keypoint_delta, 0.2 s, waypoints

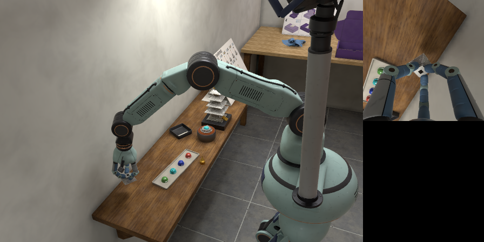R -268 861 954, -10 99 4, -86 -11 50, 18, tips 0 -19 147, 9 6 143, -17 12 146. Base. Camera 961, -3 54 84, 100 5 0

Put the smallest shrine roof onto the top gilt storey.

R529482542490498509514502492t500507497i498498499m507491495
